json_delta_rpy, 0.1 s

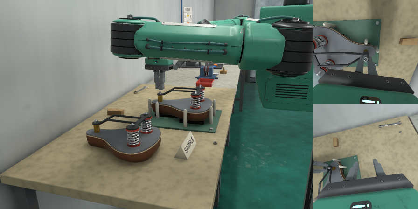R 514 -245 191, 61 1 -79, 2 -100 0, 46. L 533 -58 137, -1 0 -100, 99 -15 -1, 12. Base. Camera 118 969 414, 37 -88 -31, -93 -38 -3

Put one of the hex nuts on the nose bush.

{"left": {"position": {"x": 0.1, "y": -0.1, "z": -1.4}, "grip": 0.00}}
